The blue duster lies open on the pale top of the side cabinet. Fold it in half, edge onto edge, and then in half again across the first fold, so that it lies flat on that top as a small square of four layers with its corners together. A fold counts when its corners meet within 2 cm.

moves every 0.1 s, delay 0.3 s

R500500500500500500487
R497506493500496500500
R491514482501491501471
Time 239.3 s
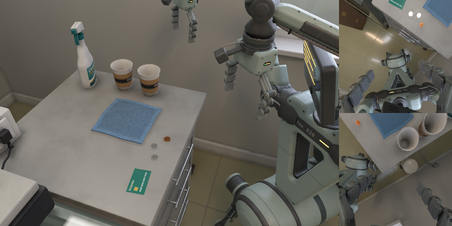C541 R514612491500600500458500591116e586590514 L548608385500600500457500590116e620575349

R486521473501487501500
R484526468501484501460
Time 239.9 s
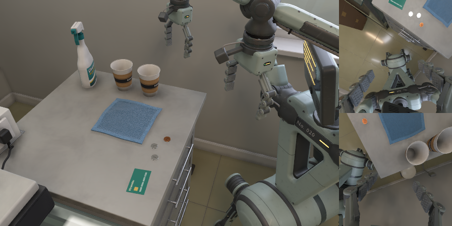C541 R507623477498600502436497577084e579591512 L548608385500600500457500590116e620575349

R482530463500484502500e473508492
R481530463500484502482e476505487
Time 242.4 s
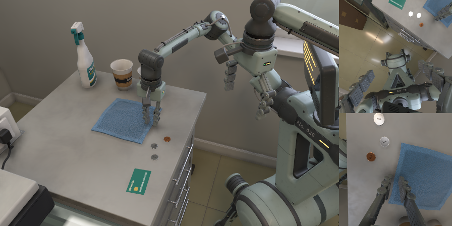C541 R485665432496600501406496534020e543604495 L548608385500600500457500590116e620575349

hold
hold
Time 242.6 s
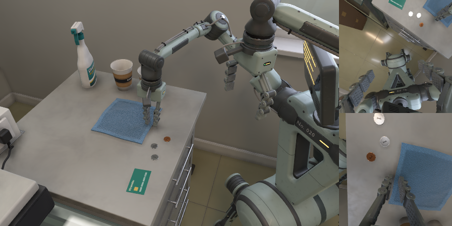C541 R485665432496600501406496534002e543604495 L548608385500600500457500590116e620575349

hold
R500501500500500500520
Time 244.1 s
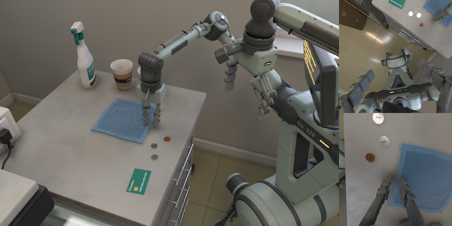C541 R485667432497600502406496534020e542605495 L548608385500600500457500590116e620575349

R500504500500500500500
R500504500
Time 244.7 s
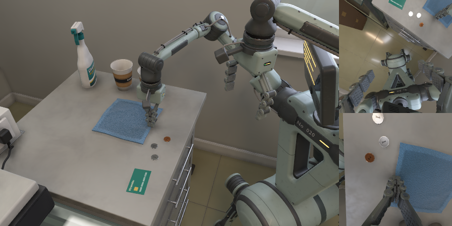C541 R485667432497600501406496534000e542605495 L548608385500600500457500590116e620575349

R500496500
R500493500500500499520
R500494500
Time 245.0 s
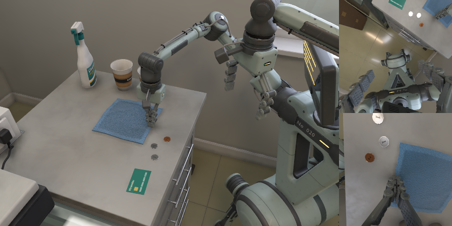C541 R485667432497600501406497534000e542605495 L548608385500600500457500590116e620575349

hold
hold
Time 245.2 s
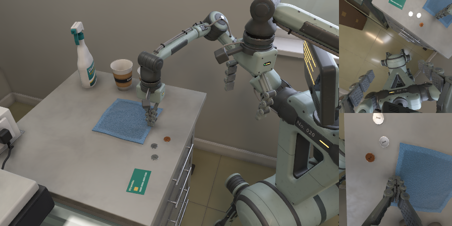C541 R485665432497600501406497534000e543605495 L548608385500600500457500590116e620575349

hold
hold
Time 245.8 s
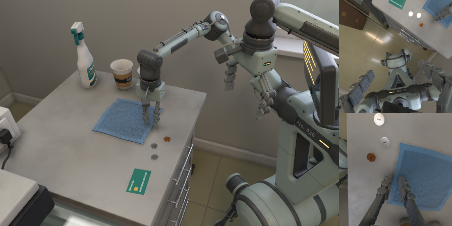C541 R485665432497600501406497534020e543605495 L548608385500600500457500590116e620575349

R502506500
R502507500
R501506500
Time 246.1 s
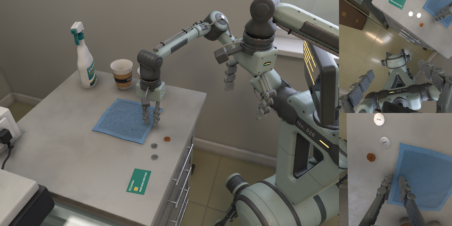C541 R485665432497600501406497534020e543605495 L548608385500600500457500590116e620575349

hold
hold
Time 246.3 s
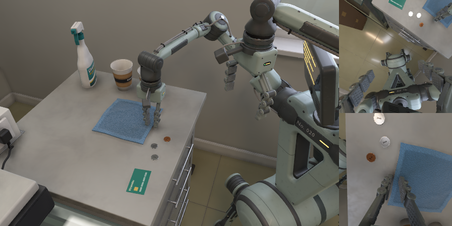C541 R485667432497600501406497534020e543605496 L548608385500600500457500590116e620575349

R501505500500500499480
hold
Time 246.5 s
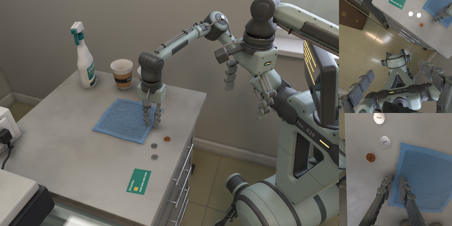C541 R485667432497600501406497534020e543605496 L548608385500600500457500590116e620575349

hold
R501505500500500499500
hold
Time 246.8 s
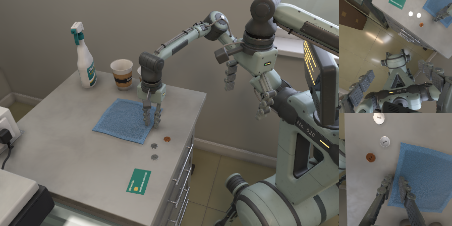C541 R485667432496600501406496534020e543605496 L548608385500600500457500590116e620575349

hold
hold
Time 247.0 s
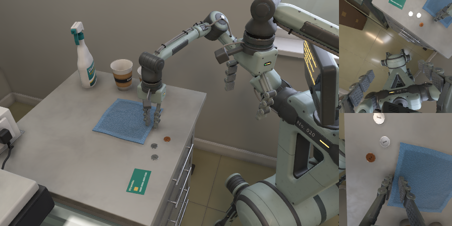C541 R485667432496600501406496534010e543605496 L548608385500600500457500590116e620575349

hold
hold
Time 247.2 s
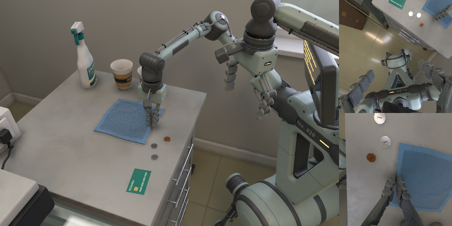C541 R486667432497600501406496534003e543605496 L548608385500600500457500590116e620575349

R496490501501500501500
R491480502502500504500
R482476505503499508500
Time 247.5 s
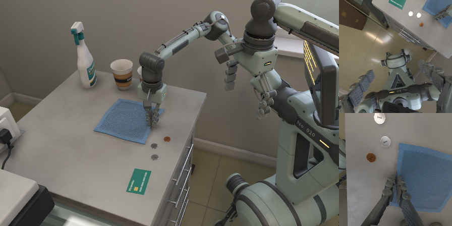C541 R486667432497600501406496534003e543605496 L548608385500600500457500590116e620575349

R473477509504499511500
R466485512504499513500e496502498
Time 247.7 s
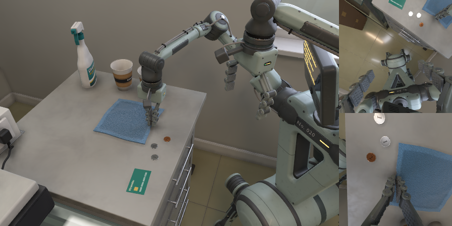C541 R484664432495600502406495534002e543603494 L547608385500600500457500590116e620575349

R461494513505498514500e493508501
R460501514505498514500
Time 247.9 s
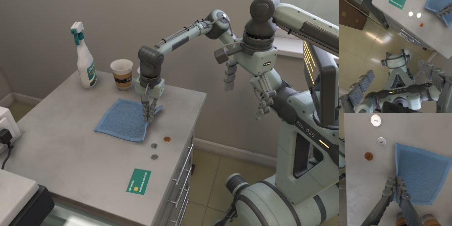C541 R480658433489599505407488533002e544602493 L548608385500600500457500590116e620575349

R461504513504499513500
R463505512503499511500
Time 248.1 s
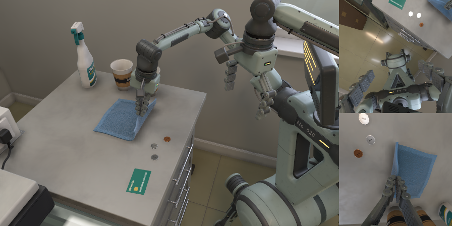C541 R472656436479597508408478532002e542603493 L548608385500600500457500590116e620575349

R468506511503499509500
R482505507502500506500
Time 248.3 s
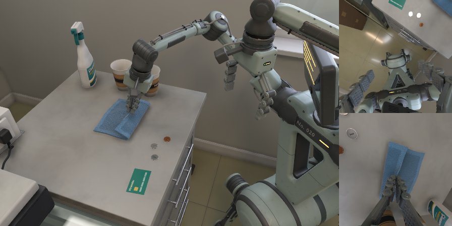C541 R461656440467594511411465530002e541604493 L548608385500600500457500590116e620575349

R495502502
hold
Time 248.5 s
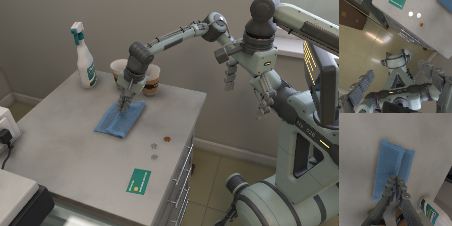C541 R455657442463592513413461528002e540605492 L548608385500600500457500590116e620575349

hold
R489503502500498502500
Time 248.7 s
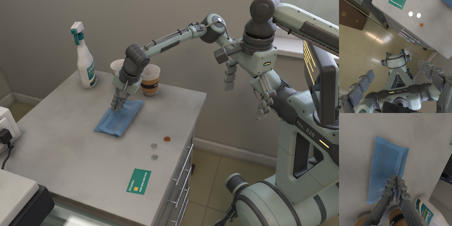C541 R452658443459590514414457528002e540606492 L548608385500600500457500590116e620575349

R479507505501496503500
R480513505500496503500
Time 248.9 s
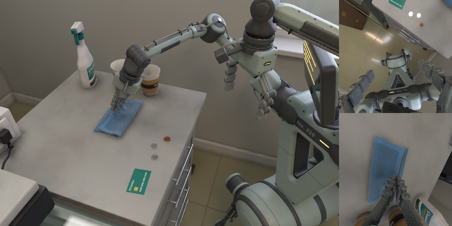C541 R452658443459590514414457528002e540606492 L548608385500600500457500590116e620575349

R487516503500497503500
R494511501
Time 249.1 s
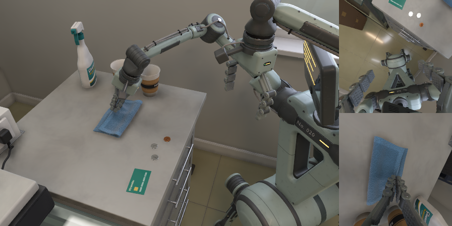C541 R449659443457589513414455526002e539607491 L548608385500600500457500590116e620575349

hold
hold
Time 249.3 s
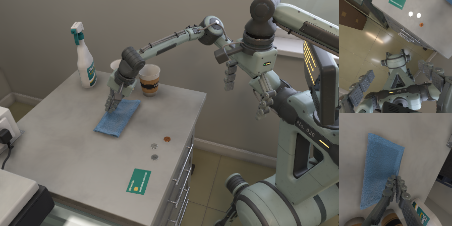C541 R445662444455589512415454524002e538609492 L547608385500600500457500590116e620575349

hold
hold
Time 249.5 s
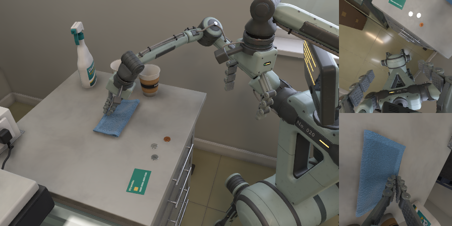C541 R444664444454588512415453523002e537609492 L548608385500600500457500590116e620575349

R500500500500500500515
hold
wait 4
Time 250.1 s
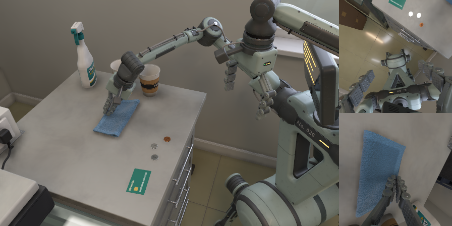C541 R444664444454588512415453523002e537609492 L548608385500600500457500590116e620575349

hold
hold
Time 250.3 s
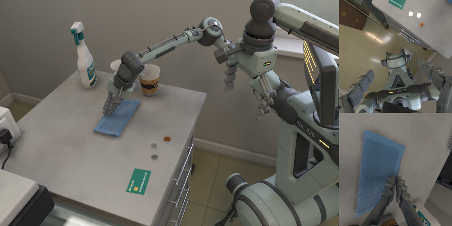C541 R444664444454588512415453523010e537609492 L548608385500600500457500590116e620575349

R501496502499503499500
R503487505496509498500
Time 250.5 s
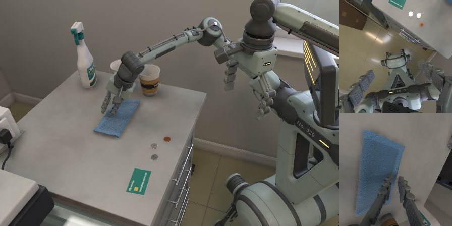C541 R444664444454588512415453523017e537609492 L548608385500600500457500590116e620575349

R506482509493517496504
R509484512491523495500
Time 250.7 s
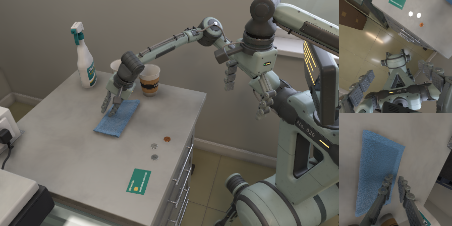C541 R444663445455588512415453525017e537609492 L548608385500600500457500590116e620575349

R510490513490527494506
R510494513490528494500
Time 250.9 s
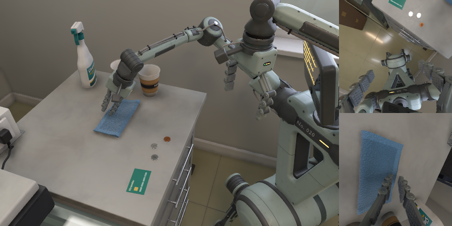C541 R445660446457590513417456533017e538608491 L548608385500600500457500590116e620575349

R510495513490528494500
R511496513490528494500
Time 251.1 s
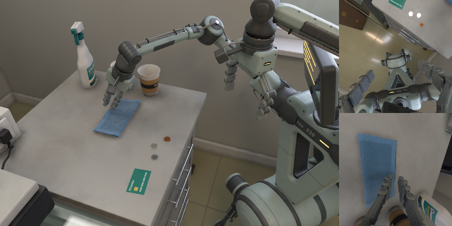C541 R448657450466593513425464556023e538607490 L548608385500600500457500590116e620575349

R510498513489527494503
R510499513489527495500
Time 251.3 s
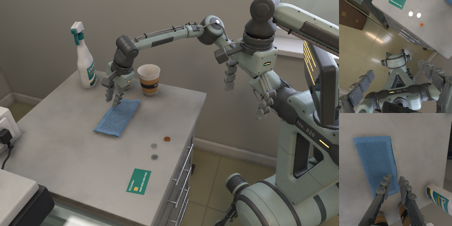C541 R450656452471595513434470569023e538607490 L548608385500600500457500590116e620575349

R510500513490528494500
R510500513490528494500
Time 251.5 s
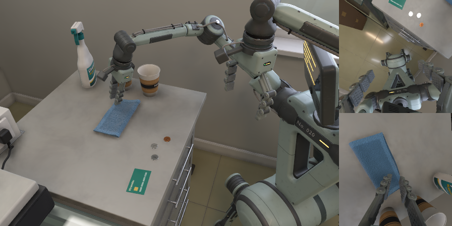C541 R452655454478597511450479584024e539607491 L548608385500600500457500590116e620575349

R508502513489527494500
R508503513489527494500
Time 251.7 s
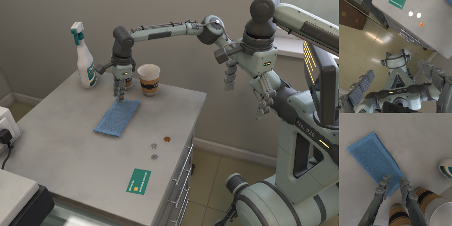C541 R454655457483598506468489594026e539607493 L548608385500600500457500590116e620575349

R508504513490527494500
R507505512490527494500
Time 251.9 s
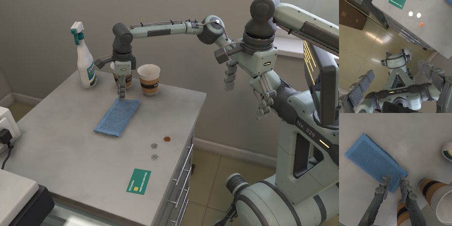C541 R456655460489599501488497599026e540609496 L548608385500600500457500590116e620575349

R504504509492521496500
R502502505496510498500
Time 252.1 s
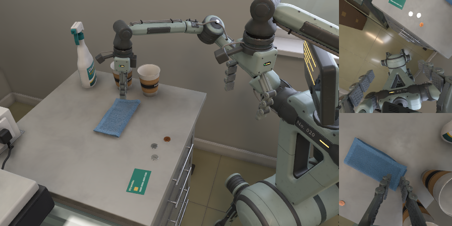C541 R458656463493600495509506599026e541610499 L548608385500600500457500590116e620575349

hold
hold
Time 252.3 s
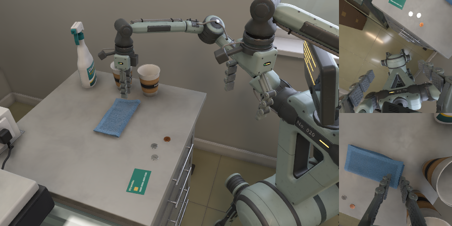C541 R460657466495599488529512595026e541611502 L548608385500600500457500590116e620575349

hold
R501512502502497499504
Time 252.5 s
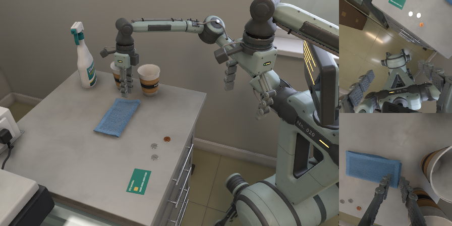C541 R460657466496599486534514593026e542612502 L548608385500600500457500590116e620575349

R502522504504495499500
R501522503
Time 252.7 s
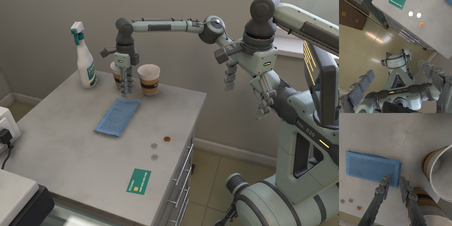C541 R460658466496599487533514593026e542612502 L548608385500600500457500590116e620575349

R500515500501499500500
R500509500
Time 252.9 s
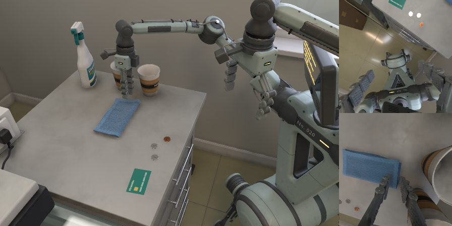C541 R460662467497599490530511595026e541613503 L548608385500600500457500590116e620575349

R500506500
hold
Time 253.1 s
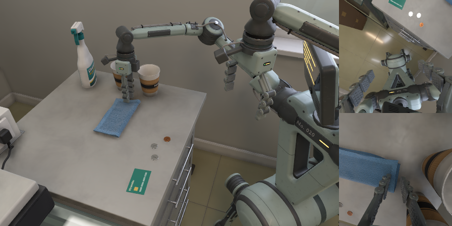C541 R460666467497600490529510595030e541614504 L548608385500600500457500590116e620575349

hold
R500503501500500500470
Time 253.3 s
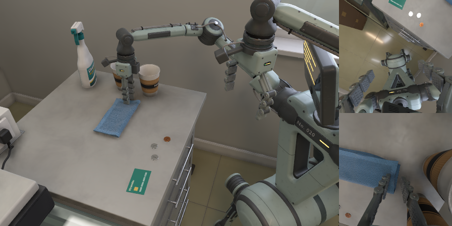C541 R460666467497599490529510595030e541614504 L548608385500600500457500590116e620575349

R500504501
hold
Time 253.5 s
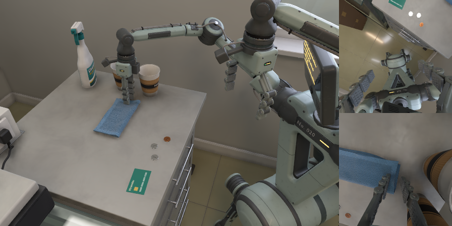C541 R460666467497599490529510595030e541614504 L548608385500600500457500590116e620575349

R500504500
hold
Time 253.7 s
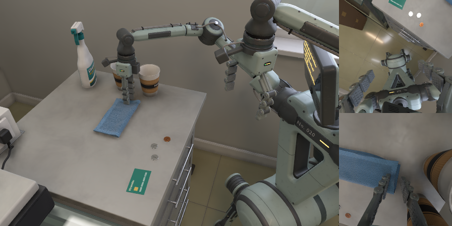C541 R460666467496599490529511595030e541614504 L548608385500600500457500590116e620575349

R500504501501500499500
R500505502
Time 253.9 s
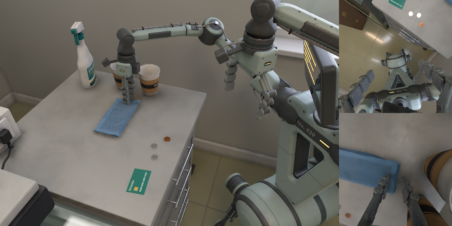C541 R460666467496599490529511595027e541614504 L548608385500600500457500590116e620575349

hold
hold
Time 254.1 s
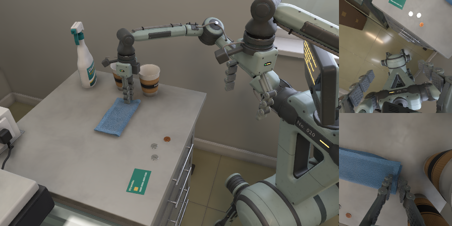C541 R460666467496599490529511595005e541614504 L548608385500600500457500590116e620575349

hold
R499489499498500500500
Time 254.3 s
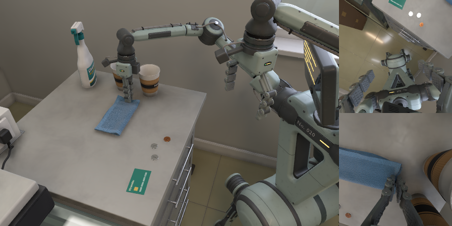C541 R460666467496599490529511595005e541614504 L548608385500600500457500590116e620575349

R498476497496500500500
R497468490494500501500
R495467481492500502500
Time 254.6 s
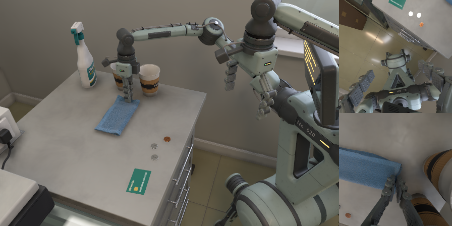C541 R460665467497599489529511595004e541614504 L548608385500600500457500590116e620575349

R492473472490500503500
R489482466489500504500
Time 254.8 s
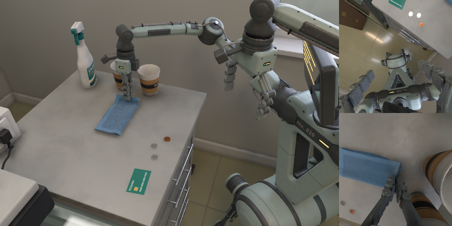C541 R460660466497599486529514595004e541612502 L547608385500600500457500590116e620575349

R488492462490500504500
R488500460490500503500
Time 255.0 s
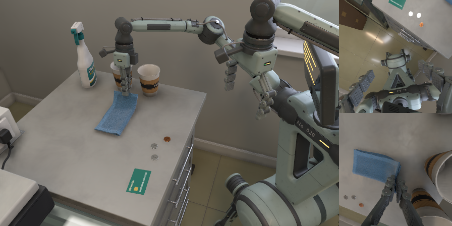C541 R459652461495598480529521593004e540611499 L548608385500600500457500590116e620575349

R488509462491500503500
R489517467492500503500
